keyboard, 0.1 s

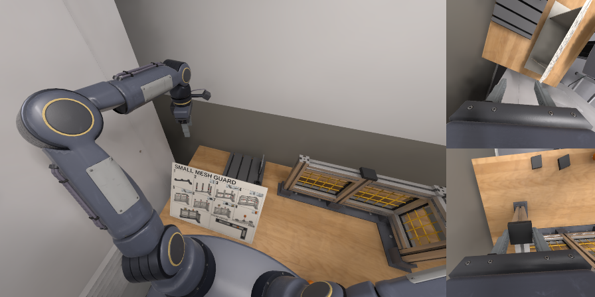R 748 526 99, 0 100 0, -95 0 30, 47. L -143 437 495, 0 100 0, 2 0 -100, 60. Base. Camera 839, 0 75 66, 100 0 0

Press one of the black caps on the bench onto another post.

R> d1 f3 x10
